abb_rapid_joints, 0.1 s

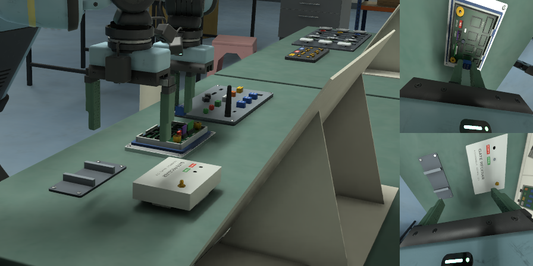R joints 133 39 -96 78 -83 92 -54, 610 -268 114, 1 0 -100, 100 5 1, 109. L joints 133 17 -102 87 -79 82 -18, 541 47 66, 0 0 -100, -100 -6 0, 18. Torso joints 327. Base. Camera 1104 -1095 412, -39 87 -30, 90 43 5
T_ROB_R: MoveAbsJ [132.9,39.0,-96.0,78.3,-82.5,91.8,-53.8], vmax, fine, tool0;
T_ROB_R: g_MoveTo 109.4;
T_ROB_L: MoveAbsJ [133.0,16.8,-102.1,86.9,-79.4,81.5,-18.4], vmax, fine, tool0;
T_ROB_L: g_MoveTo 17.8;
Set_torso [326.7];
Set_base [0.0,0.0,0.0];

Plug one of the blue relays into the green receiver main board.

T_ROB_L: MoveAbsJ [132.3,16.8,-102.4,87.1,-80.1,80.8,-18.2], vmax, fine, tool0;
T_ROB_L: g_MoveTo 0.0;
Set_base [-0.1,0.2,0.0];
